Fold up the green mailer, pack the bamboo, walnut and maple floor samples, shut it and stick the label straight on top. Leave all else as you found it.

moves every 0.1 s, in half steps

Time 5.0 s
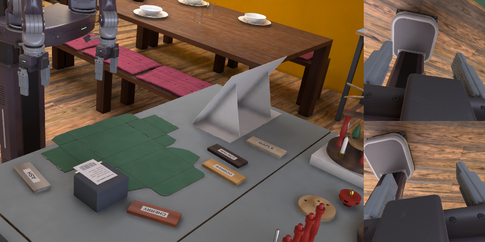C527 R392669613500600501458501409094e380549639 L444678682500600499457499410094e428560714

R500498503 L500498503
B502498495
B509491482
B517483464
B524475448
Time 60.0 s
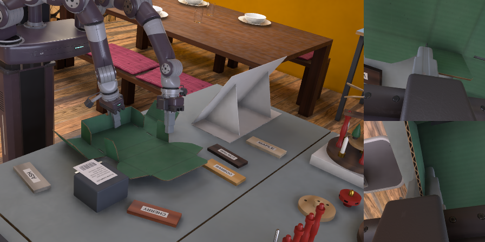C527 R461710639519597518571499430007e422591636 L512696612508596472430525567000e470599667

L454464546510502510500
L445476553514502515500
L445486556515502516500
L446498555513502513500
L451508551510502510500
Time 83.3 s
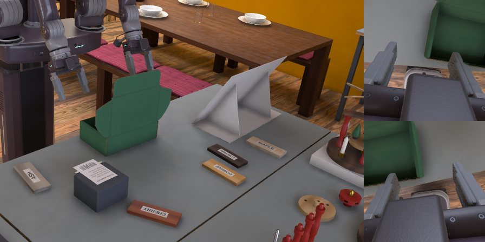C527 R428665602539587470431506428082e378556639 L483658653532588465431496428082e441549698

R505414451509498511500 L553376484516496508500
R505410448509498511500 L555376483516498511500
R505414448507498512500 L550388486513498510497
R502414448507500515500 L538414491511498507497
R502412450504500515500 L524442494506500505500
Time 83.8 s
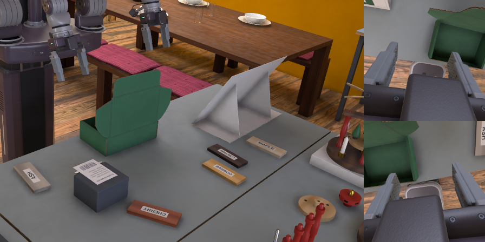C527 R430642589529593477431504427082e373544637 L495631649526594476433499426079e437542705

R503418455503502513497 L509472498504500502500
R503432462501502512500
R504452472502500509500
R502470483
R499484493500500503500
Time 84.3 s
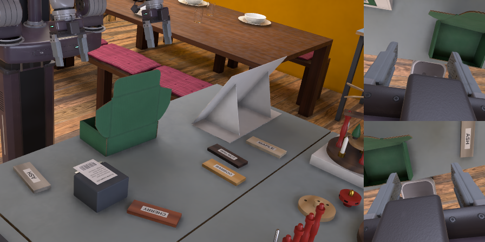C527 R431629581522595479431500427079e373542636 L496628649525594477433500426079e437541705

L498498501
hold
hold
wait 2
B503500500
B510500500
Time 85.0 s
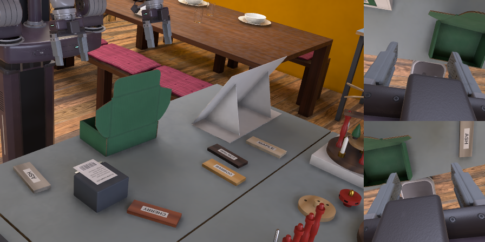C527 R431628581522595478431499428079e373542636 L496628649525594477433500426079e438541705

B522500500
B534500499
B544500499
B552500499
B559500499
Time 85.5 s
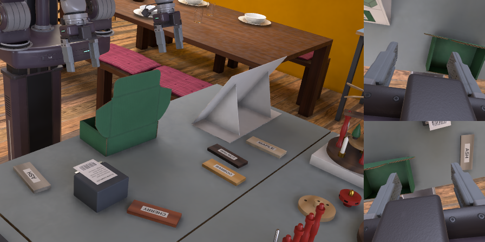C527 R443628568522595478431499428079e386542623 L509628636525594477432500426079e451541692

B563501499
B564501499
B563500499
B560500498
R497498502 B553500498
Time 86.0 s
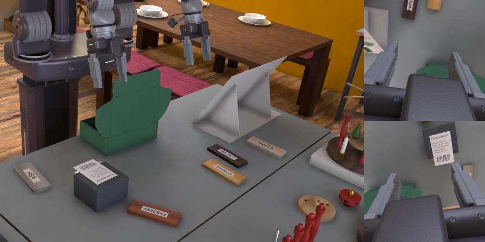C527 R465629547521595478431499428079e409542601 L531629615525594477432500427079e474541669

B546500499
B536500500
B527500500
B514500500
hold
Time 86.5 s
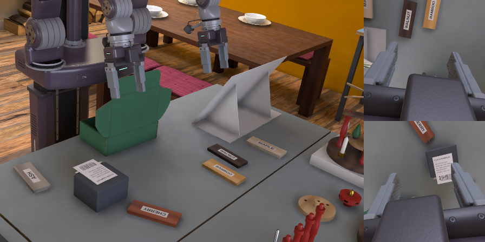C527 R479629533521595478430499428079e421542589 L545629600525594477432500427079e486541657

hold
hold
hold
hold
hold
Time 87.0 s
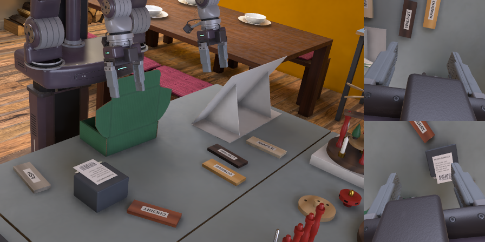C527 R479629533521595478430499428079e422542589 L544628601525594477432500427079e486541657

hold
hold
hold
hold
L502516496501500502500
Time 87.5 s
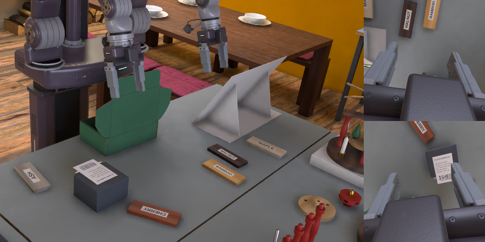C527 R479628533521595478430499428079e421542589 L544628601525594476432500427079e486541657

L504540489502500503500
L508574481504500505500
L510600474506500505500
L512616470508500507500
L513620467506500508500
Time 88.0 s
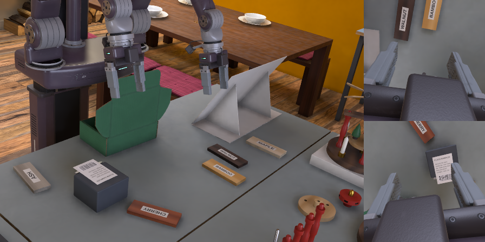C527 R479629533521595478430499428079e421542589 L547649595520596481432500427079e497550645

L515622468505500506500
L514622469505500506500
L512614470505502506500
L512604473505502506500
L508576481504500505500
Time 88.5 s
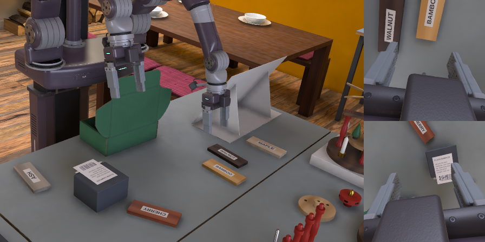C527 R479629533521595478430499428079e421542589 L551679587513598487431500427079e511572629

L503550488
L501520494500500500500
L499506498
hold
hold
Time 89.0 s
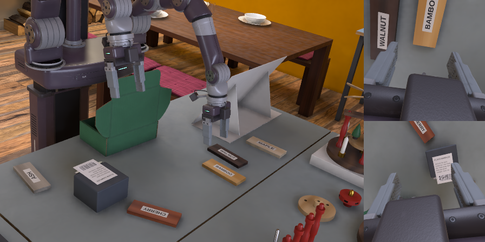C527 R479628533521595478430499428079e421542589 L552686585512599488432500427079e513578626

Re497514502 L507512492
L516530482500500500497
L526552472
L534562466499498498500
L533568467
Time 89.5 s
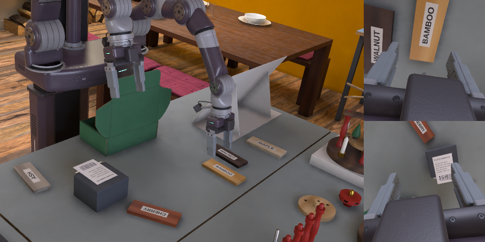C527 R479628533521595478430499428079e421544590 L557696579512599489432500427076e516590622

L526562472499500498497
L516552482499500498500
L510544490
L506532495
L503522498
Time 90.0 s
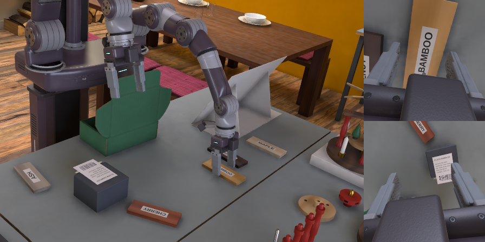C527 R479628533521595478430499428079e421544590 L562709575512599489432500427073e520605619

hold
hold
hold
L498498501500500500473
hold
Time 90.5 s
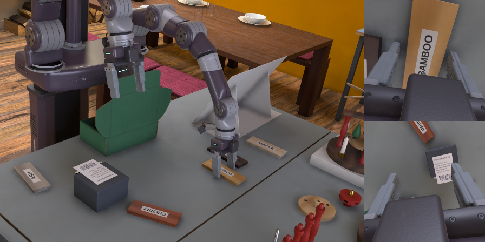C527 R479628533521595478430499428079e421544590 L562711574513599488432500427069e520607619

hold
hold
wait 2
L498476501
L497448502
L498406504497496500500
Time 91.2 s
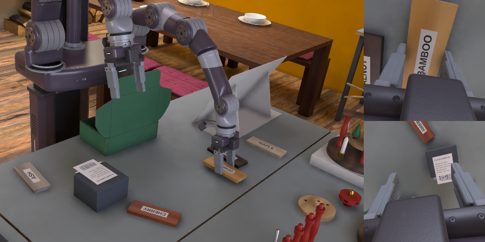C527 R479629533521595478430499428079e421544590 L562706574513599488432500427054e519602619

L495374506497490500500
L488358517493472501500
L478360530487452500500
L472370542480432500500
L468382547477422500500
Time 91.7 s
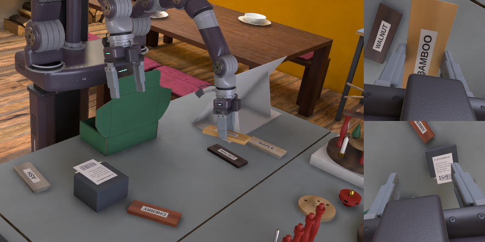C527 R479629533521595478430499428079e421544590 L558673580518597483458492409054e511573629

L466386551476416501500
L466392551477416500500
L468390553477416500500
L468390553476416498500
L469394552476420498500
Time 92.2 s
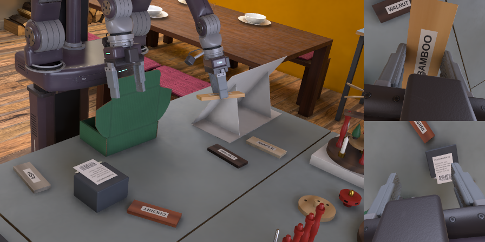C527 R479629533521595478430499428079e421544589 L550645593533592480529470409054e493551646

L471402548477426500500
L477426538483442501500
L485450527490460500500
L494476512496480501500
L498490504
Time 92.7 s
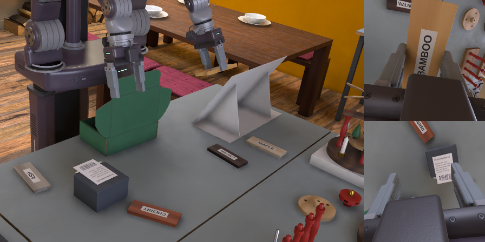C527 R479628533521595478430499428079e421544589 L545628601541590484564459435054e482544657

L500498503500498500500
hold
hold
hold
hold
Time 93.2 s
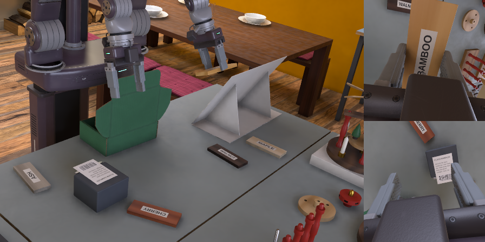C527 R479628533521595478430499428079e421544589 L545628601541590485565459436054e482544657

B497500500
B489501500
B476502499
B463503499
L490492510 B452504499
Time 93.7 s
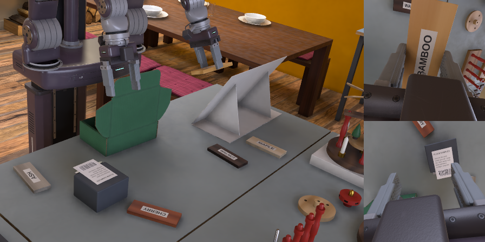C527 R473629539521595478430499428079e415544597 L540629606541590485565460436054e476544664

B443504499
B438505499
B433505499
B432505499
B435505498
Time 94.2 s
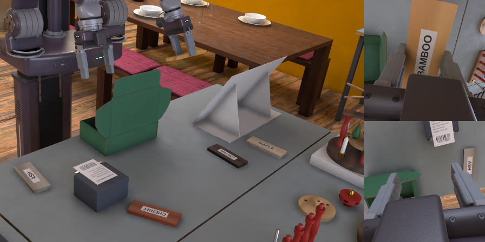C527 R451629564521595478430499429079e393544621 L518628631541590484565460435054e455544688

B440505498
B447504499
B456503499
B468503499
B480502500
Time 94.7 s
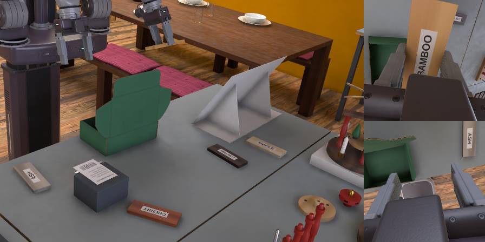C527 R433628584521595477430499429079e377544640 L500628651541590484564459435054e439544707

hold
hold
hold
hold
hold
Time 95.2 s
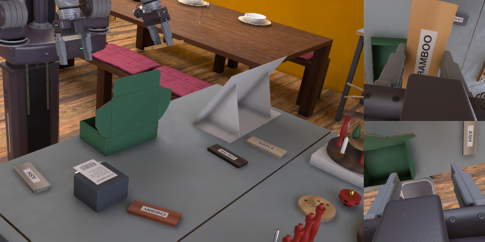C527 R433629584521595478430499429079e375544641 L500629651540590484565460435054e438544709

hold
hold
hold
hold
hold
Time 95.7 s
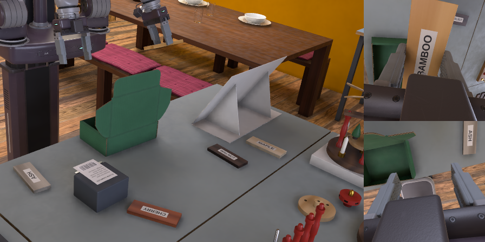C527 R433629585521595478430499429079e375544641 L500628651541590484564460435054e438544709

L485516491502500503500
L470540481506500505500
L452572461510500510500
L435596446514500515500
L429608438516500518500
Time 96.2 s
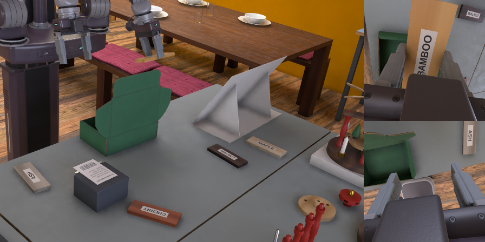C527 R433628585521595478430499429079e375544641 L491642644534593491567469433054e441549698

L425612439516500518500
L425610439516502518500
L423610440515502519500
L425608439515500519500
L430602443513500517500
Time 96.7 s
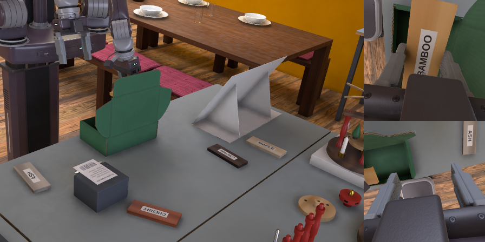C527 R432628585521595478430499429079e375544642 L472671627519598507570491429054e443569672

L448576456510500513500
L465550474505500509500
L483522488501500504500
L493506498
hold
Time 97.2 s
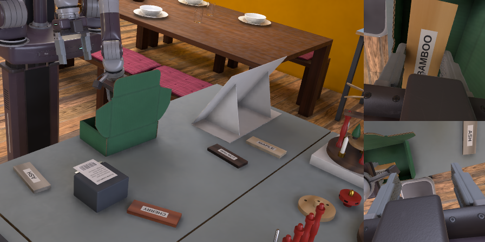C527 R432629585521595478430499429079e375544642 L464684620513598512571500429054e441580663

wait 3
L502496503
hold
hold
L500498503
hold
hold
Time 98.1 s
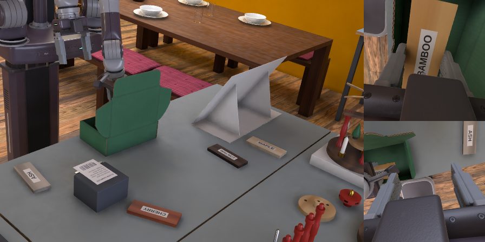C527 R432629585521595478430499429079e375544642 L464684621513598512571500429054e442580663

L503512498
L507530492
L509556488
L507574487
L504578492
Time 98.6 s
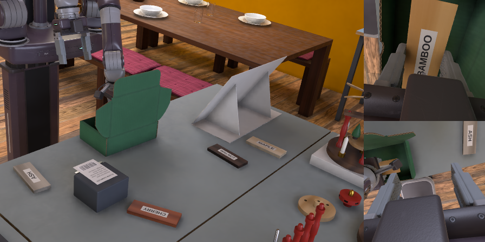C527 R432629585521595478430499429079e375544642 L466694618512598513571500429054e443590659

L502574499
L500558503
L500544503
L498528501
L498518501
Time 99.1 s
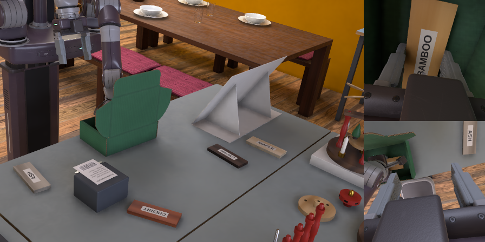C527 R432629585521595478430499429079e375544642 L466709618513598512571500429054e444601656

hold
L500500503500500500514
hold
hold
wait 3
L500486503
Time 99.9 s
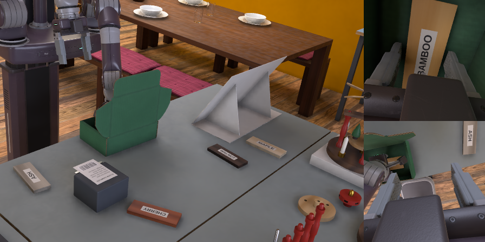C527 R432629585521595478430499429079e375544642 L466710618513598512571500429068e444602656

L498470504
L496444505
L495422506
L497406510500502500500
L501398514500508500500
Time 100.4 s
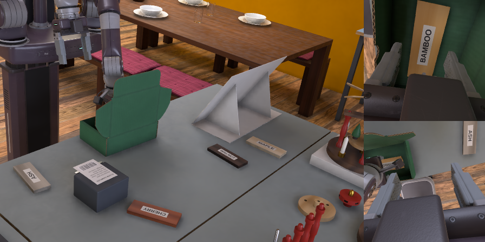C527 R432629585521595478430499429079e375544642 L465695619513598512570499429068e443589659

L513398523500518497500
L523400530501530494503
L535408539499542493500
L543412545501552492503
L548418549500556490500
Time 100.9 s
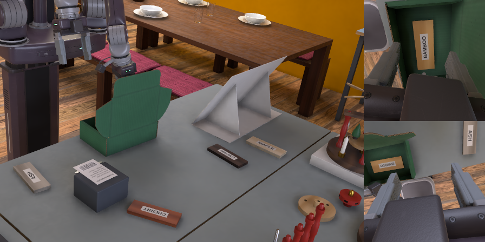C527 R432629585521595478430499429079e375544641 L472670626521598506546495411072e442568672

L552420551501560489500
L552422551501562489500
L552422551499562488504
L554420549499562488500
L551422549500562487500
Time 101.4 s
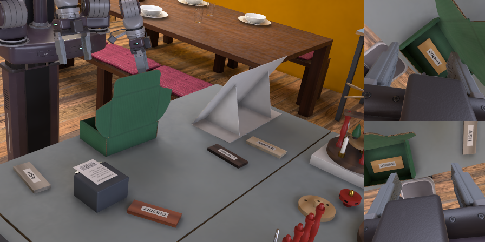C527 R432629585521595478430499429079e375544641 L485650638530595490493492401076e442552692

L551420549500562487500
L548422549500562490503
L543430542500554490500
L538438536500548490500
L525458526499534493500
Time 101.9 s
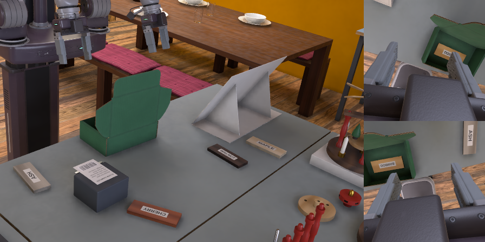C527 R433628585521595478430499429079e375544641 L497632650530592474444494417079e439544709

L515472516499522496500
L506486508
L501494504502502499500
L500498503
hold
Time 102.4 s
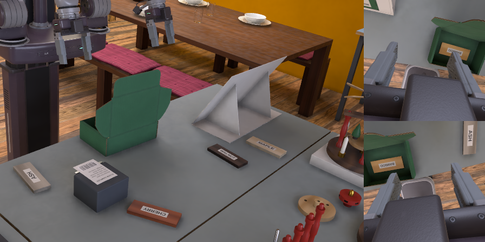C527 R433629585521595478430499429079e375544641 L499628652529591471436496423079e439543711

hold
B504503500
B512507500
B522513500
B531518500
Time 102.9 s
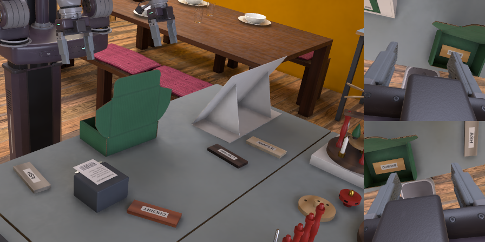C527 R436628584522595478430499429079e380544640 L503627651529591471436496423079e444543710

B538523499
B545527499
B551530499
B556533500
B559535500
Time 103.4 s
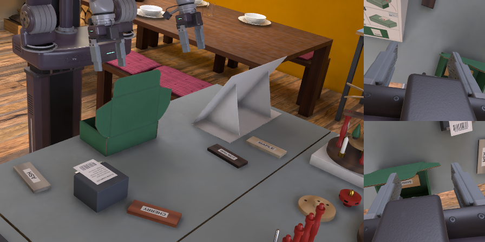C527 R464628577521595478430499429079e407544633 L531628643529591471436496423079e471543703

B561537499
B561537499
B561536499
B558534500
B554532500
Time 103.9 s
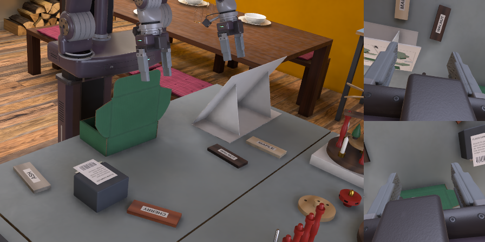C527 R500629567521595478429499429079e442544624 L567628634528591471436496423079e506543694

B549530500
L494496502 B543526499
B536521499
B527516500
B519512500
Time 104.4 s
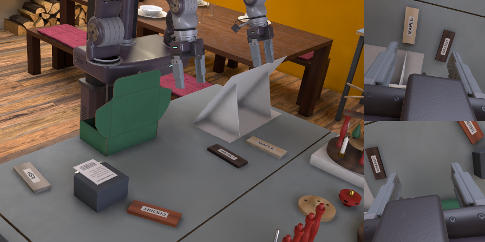C527 R524629561521595478429499429079e466544619 L591628628528591471436496423079e530543688

B510506500
hold
hold
hold
hold
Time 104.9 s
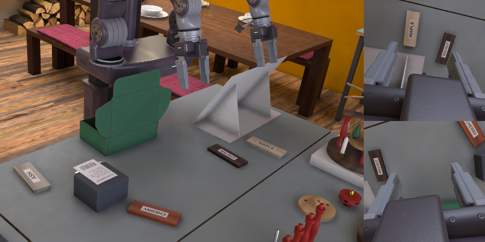C527 R525628561521595478429499429079e469544618 L592628627529591471436496423079e533543687

hold
hold
hold
hold
R507514515501500502500 L501516502502500503500
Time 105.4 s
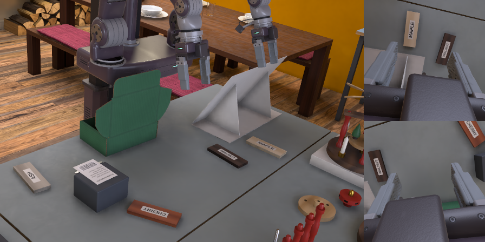C527 R526628561521595478429499429079e469544618 L593628627529591471436496423079e533543687

R519534531505500504500 L508540501506500505500
R539562553508500507500 L518576501511500511500
R552582571509500508500 L524600499514500515500
R558596581510500510500 L527618499516500518500
R558598584512500509500 L527622502518500516500
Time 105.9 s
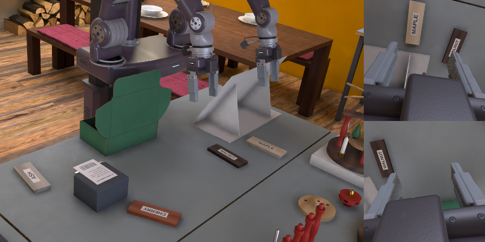C527 R536645574514598484429499429079e480549616 L598648626518596481436497423079e546551676

R557598587512500509500 L525624503518500516500
R557598587512500509500 L525622503518500516500
R557598587512500509500 L524616502518498516500
R558598584513500507500 L523604500514498515500
R555594581513500507500 L517578499510500510500
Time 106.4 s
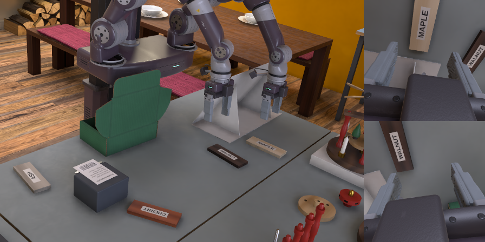C527 R551671596505600493429499430079e502565617 L605680627503600497437499422079e565574661

R550586575512500509500 L511548501506500505500
R538564559509500505500 L503520500504500502500
R522540538 L498504501
R509520518
R502506506502500499500
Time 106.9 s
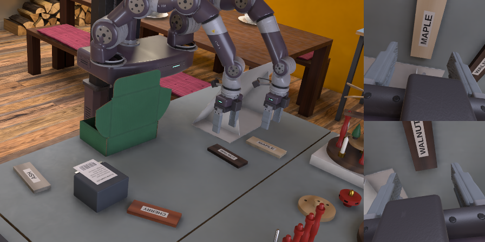C527 R560687609500600499429499430079e514578621 L607686627500600500437500422079e568580659

hold
hold
hold
hold
L494498499
hold
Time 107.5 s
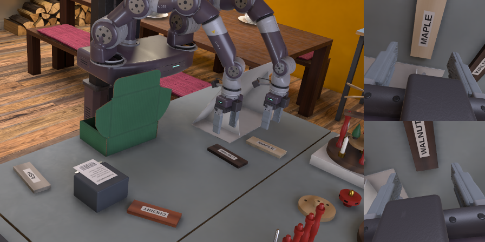C527 R560687609500600500429500430079e514578620 L606686627500600500437500422079e568580659

hold
hold
R502514496 L497514500
R507532489500500500496 L499532498500500500496
R515554481 L502556499
